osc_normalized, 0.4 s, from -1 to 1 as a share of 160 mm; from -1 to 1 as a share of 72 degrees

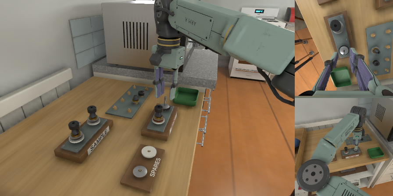R 700 0 94, 0 0 -100, 95 -32 0, 33. Camera 620 544 369, 22 -85 -48, -97 -26 1

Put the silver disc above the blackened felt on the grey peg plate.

[-0.003, -0.001, -0.190, 0.000, 0.000, 0.000, 0.45]
